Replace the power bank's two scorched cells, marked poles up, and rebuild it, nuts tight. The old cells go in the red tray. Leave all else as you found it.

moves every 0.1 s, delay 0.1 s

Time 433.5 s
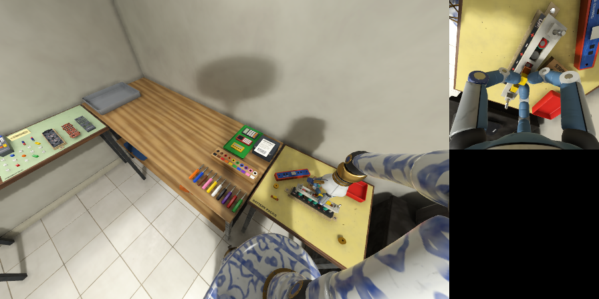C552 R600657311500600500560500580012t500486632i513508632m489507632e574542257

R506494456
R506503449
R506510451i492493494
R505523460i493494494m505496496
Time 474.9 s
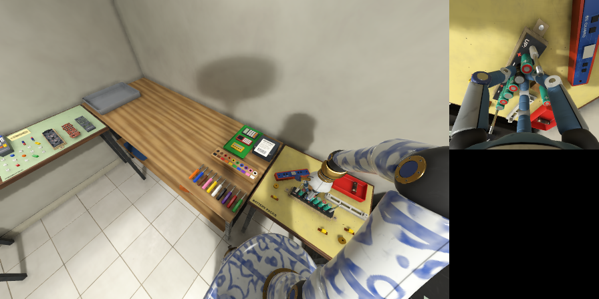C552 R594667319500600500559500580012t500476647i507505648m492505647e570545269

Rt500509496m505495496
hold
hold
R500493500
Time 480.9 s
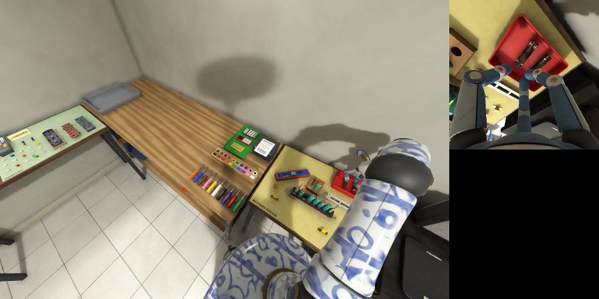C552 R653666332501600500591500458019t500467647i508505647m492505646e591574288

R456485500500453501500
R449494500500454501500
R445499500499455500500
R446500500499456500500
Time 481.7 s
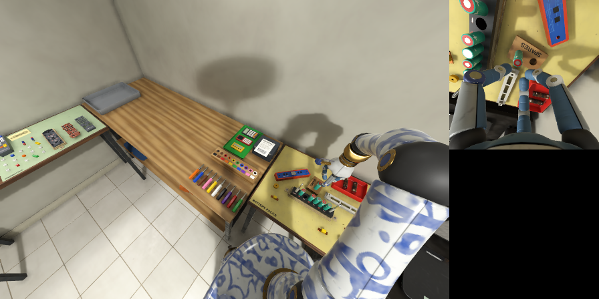C552 R615659332501600500567499575019t500467647i508505647m492505646e574552277

R496504500500493501500
hold
R500500500
hold
hold
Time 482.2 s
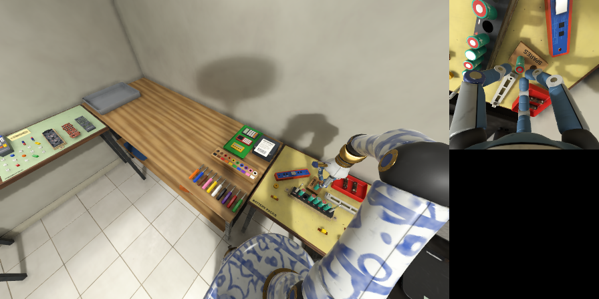C552 R613661332500600500560500580019t500467647i508505647m492505646e574552277

hold
R500506500
R500513500
R500516500
R500514499
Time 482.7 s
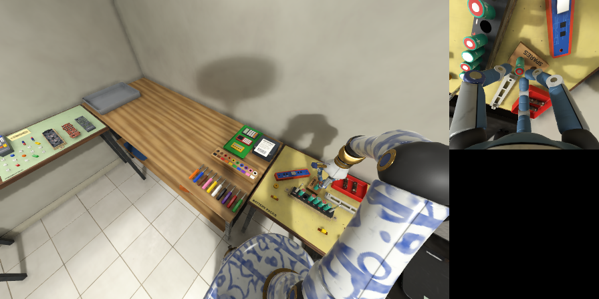C552 R613663332500600500560500580019t500467647i508505647m492505646e575553278

R499510499
R499506498
hold
hold
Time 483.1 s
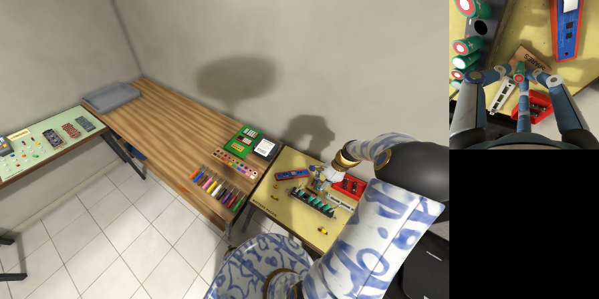C552 R613668331500600500560500580019t500467647i508505647m492505646e576555279

R500500500
hold
Rt500510500i498499500m501499500
hold
Ri499499500
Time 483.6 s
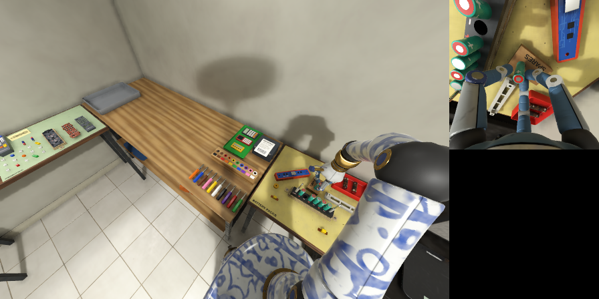C552 R613668331500600500560500580017t500470647i508505647m492505646e576555279

Rt500504499m502500500
Rt500505499i499497499m503499500
Rt500507497i498496498m504498499
Rt500508497i497495497m504497498
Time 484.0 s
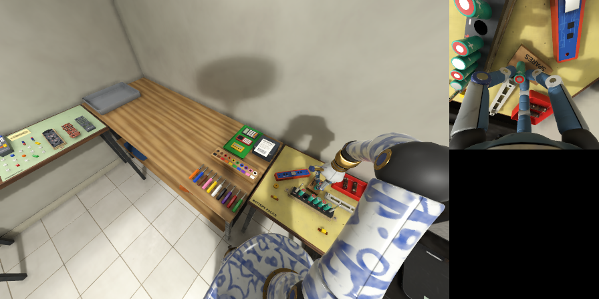C552 R613668331500600500560500580012t500476647i508505647m493505647e576555279

Rt500508496i496494496m504496497
Rt500508496i495493496m503494497
hold
hold
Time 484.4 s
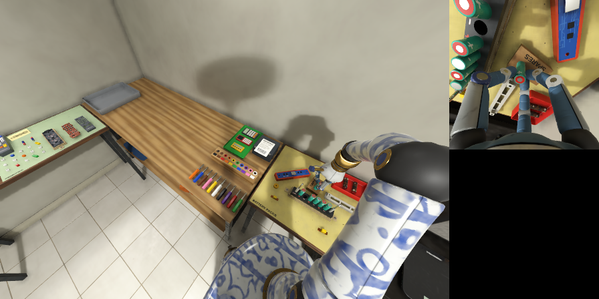C552 R613668331500600500560500580011t500477646i508505647m493505647e576555279

R500495500
R500490500
R500484500
R500479500
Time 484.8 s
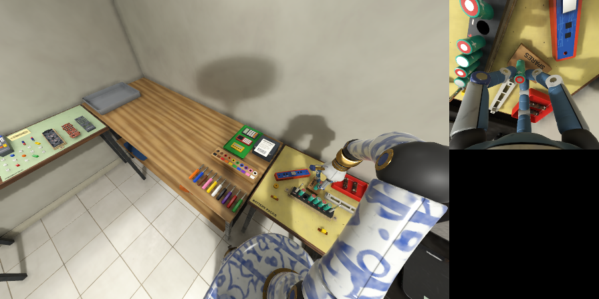C552 R613666331500600500560500580011t500477646i508505647m493504647e575554278

R497471498502500503500
R493465494505500506500
R482466485506500508500
R470473478507500510500
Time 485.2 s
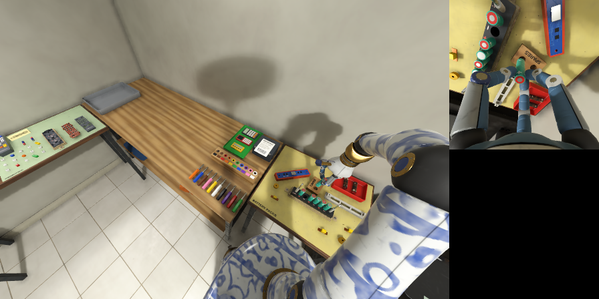C552 R610653330494600505560499580011t500477646i508505647m493504647e574549272

R460485473507500510500
R457495470506500509500
R455500469506500509500
R455503469506500509500
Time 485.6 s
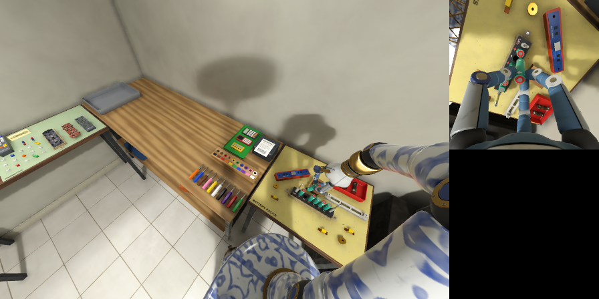C552 R594648318482597514560499580011t500477646i508505647m493504647e567540257

R457511470507500510500
R461521473507500511500
R472533479507499511500
R482541486506499511500
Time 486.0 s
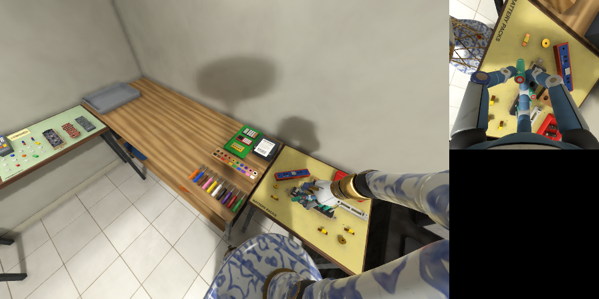C552 R577653307469592524560499580011t500477646i508505647m493504647e562536248

R493538492506500509500
R499529495505500508500
R503521495506500509500
R506516495507500510500e533518508
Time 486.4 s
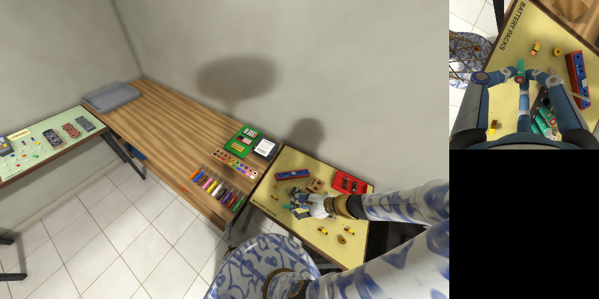C552 R573668304457585532560500580011t500477646i508505647m493504647e575541254

R508513494506500506500
R508511493
R508510494497500497500
R507511494493500492500
